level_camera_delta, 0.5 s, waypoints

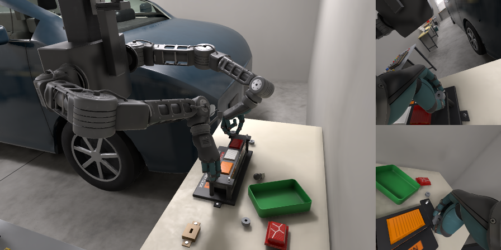R 48 558 733, 1 100 0, 23 -1 -97, 17, tips 10 30 124, 24 60 125, 5 63 125, -10 42 57. L 156 554 1013, -1 100 0, 100 1 -3, 18, tips 14 -27 124, 23 -60 126, 7 -62 125, -11 -43 55. Base. Camera 1517, -3 45 89, 100 6 0

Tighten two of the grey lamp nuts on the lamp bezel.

R499500499500506501486t507509498i499496499m500495498r500501499 L502500500500500500485t498495499i500505498m500505498r500500500 B500500500
